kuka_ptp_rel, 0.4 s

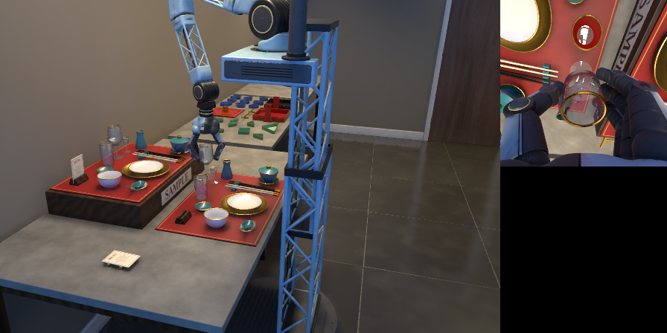R joints 24 70 5 138 8 -28 -38, 362 -95 173, 2 1 -100, 99 16 2, 61, tips 0 -46 176, 30 29 177, 0 39 179, -30 29 177. Torso joints 904. Base. Camera -301 1576 826, 25 -90 -37, -96 -27 2

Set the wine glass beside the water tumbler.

PTP_REL {A1 0.64, A2 6.20, A3 -0.63, A4 -4.81, A5 -1.36, A6 -1.32, A7 0.03}
GRIP(46.4)
SET_torso({t1 0.9})
